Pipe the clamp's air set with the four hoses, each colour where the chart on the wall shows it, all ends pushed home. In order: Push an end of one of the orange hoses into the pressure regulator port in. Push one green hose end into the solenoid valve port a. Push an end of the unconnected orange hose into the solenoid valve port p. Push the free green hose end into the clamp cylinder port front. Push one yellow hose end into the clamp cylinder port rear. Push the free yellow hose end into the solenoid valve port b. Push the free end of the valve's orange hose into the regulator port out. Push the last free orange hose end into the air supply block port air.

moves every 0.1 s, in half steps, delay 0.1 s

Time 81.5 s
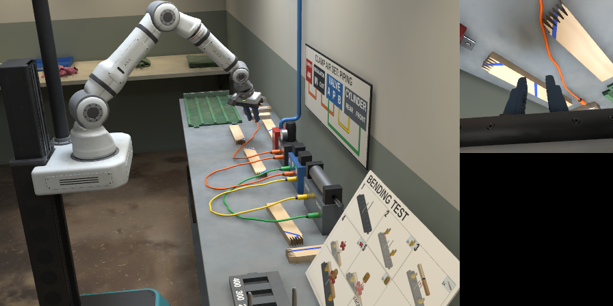C521 R520665767522592532417501555025e444552713

R483504622501462501500
R481502621500462500500
R480502622501462499500
R480506622501462499500
R481512618501462501500
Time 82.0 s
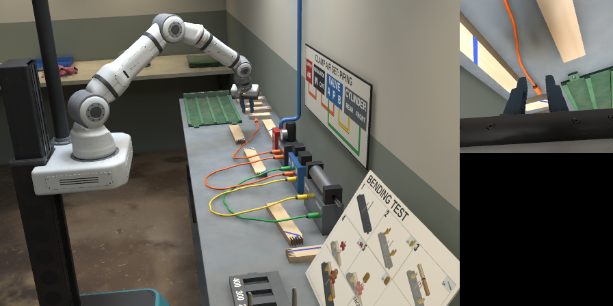C521 R515666801509592538402500522025e446565728

R483520605501466501500
R485530588500472500500
R489536564501480499500
R492536543503488500500
R495524523
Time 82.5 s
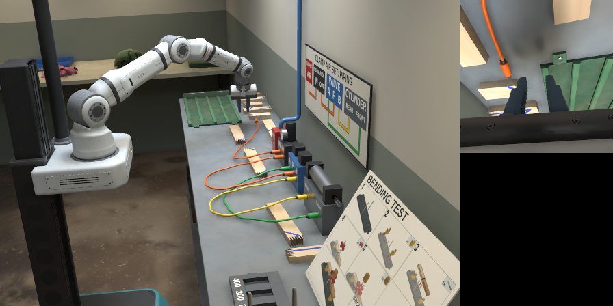C521 R512674825498592539400500496025e448586743

R497510509500498500500
hold
hold
hold
B504500500
B513500500
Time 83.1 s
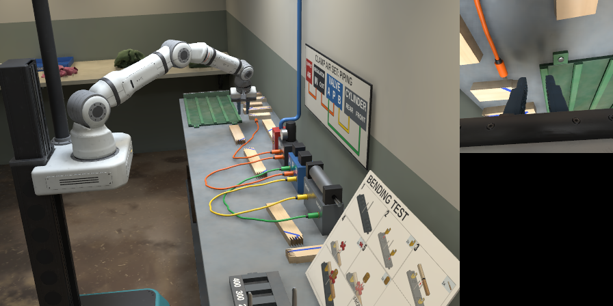C521 R511676827497592539400500494025e449591744

B522500500
B527500500
B527500500
B521500500
hold
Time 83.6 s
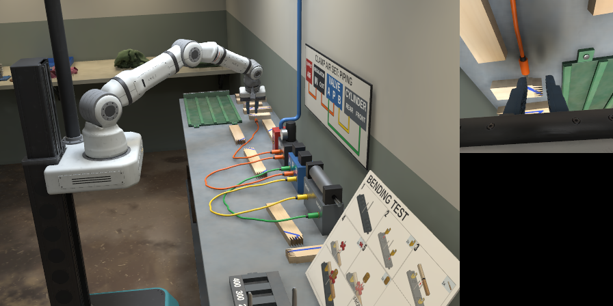C521 R522676828497592539400500494025e460591746

hold
hold
hold
R503502500
hold
